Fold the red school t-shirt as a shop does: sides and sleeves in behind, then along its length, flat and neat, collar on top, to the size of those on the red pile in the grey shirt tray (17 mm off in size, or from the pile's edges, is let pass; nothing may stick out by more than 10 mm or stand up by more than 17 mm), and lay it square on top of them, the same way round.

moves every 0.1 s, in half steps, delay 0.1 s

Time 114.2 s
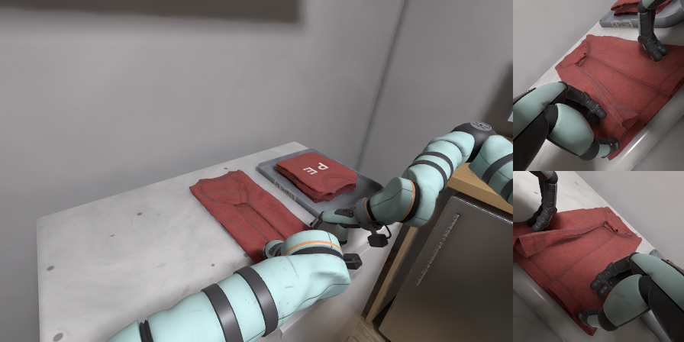C531 R542609351485599494430493571028t512519604i518560605m504559605e625556381 L516609331511599512547506412028t513481604i518440605m504440605e465567258

R500502497 L501500498
Lt499500500
L501500498
Rt501499501
R501502498 L503500500t500500501
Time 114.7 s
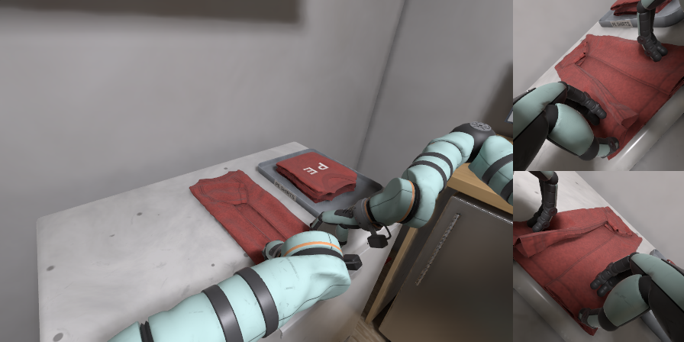C531 R542609351485599494430493571028t512520604i518560605m504559605e625556381 L516609331511599512547506412028t513481604i518440605m504440605e465567258

hold
Lt500500501
R500502500t501498500m499501500 L500502500
Lt500501500
hold
Rt501498500
L501500498t500501500m499500500
hold
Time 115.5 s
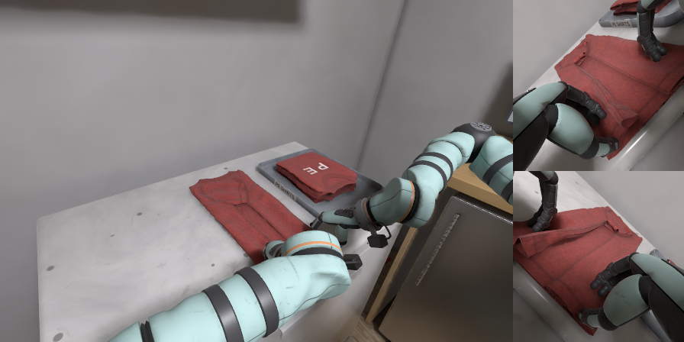C531 R542609351485599494430494571028t513519604i518560605m503560605e625556381 L517609331511599512547506412028t513480605i518440605m503440605e465567258

Rm501500500
hold
Rt501498501 L500502500
Lt500502500m500500501
Lm501500501
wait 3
Rt500501500 Lt500498500i500501500m500502499
Rt501509498i500496499m500497499 Lt501490498i500506499m500505498
R498500499t501519495i499489498m500494498 L502500501t502479494i500513497m500508497
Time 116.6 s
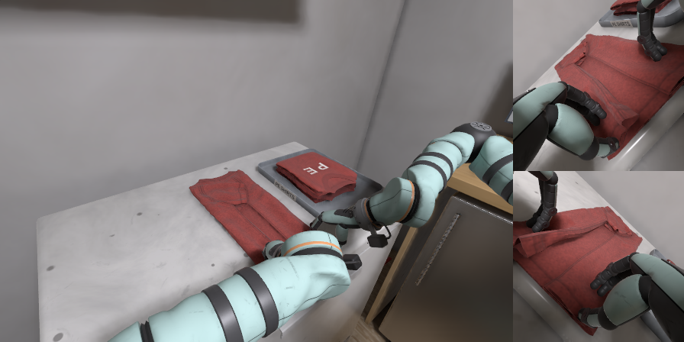C531 R542609351485599494430494571028t513520605i518560605m504560605e625556381 L516609331511599512547506412027t513481604i518441605m504441605e465567258

R497500500t503529489i499482495m500490497 L500500503t503470488i499519493m500511496
R499500502t503530485i499480492m500489496 L499500502t503471486i499519492m500512496
R500500500t503521489i500485494m500490497 L500498500t502483492i500512495m500509498
R500498500t502518491 L502498501i500513495
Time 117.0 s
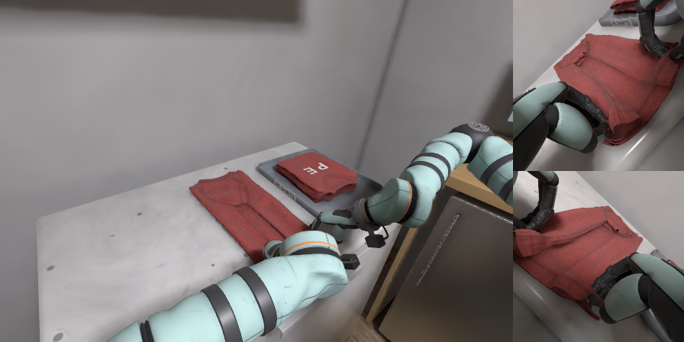C531 R542609351485599494430493571001t514537600i517550603m504552603e625556381 L516610332511599512547506412000t514462599i516451602m504453601e465568258

R500500500t502517492m500493498 Lt502487494i500513496
R499502502t502519490i498483493m500491498 L502500501m500503499
Rt501518491i498484494 Lt501489496i500512496m500503500
R499502502t502520490i498482493m500491497 L499500502
